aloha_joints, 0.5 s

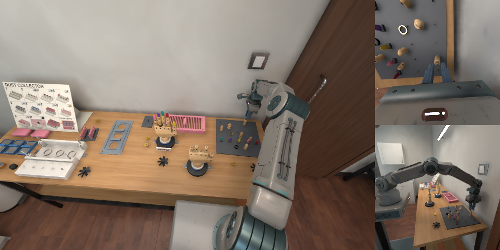R joints 22 67 22 54 -23 62 -92, 729 -152 89, 1 0 -100, 100 0 1, 18. Torso joints 556. Base. Camera 2 158 785, 66 7 -75, 10 -99 0
[0.392, 1.170, 0.392, 0.942, -0.403, 1.088, -1.610, 0.17, 0.556, 0.000, 0.000, 0.000]

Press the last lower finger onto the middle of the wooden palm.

[0.390, 1.196, 0.387, 0.943, -0.407, 1.061, -1.608, 0.17, 0.556, 0.000, 0.000, -0.001]
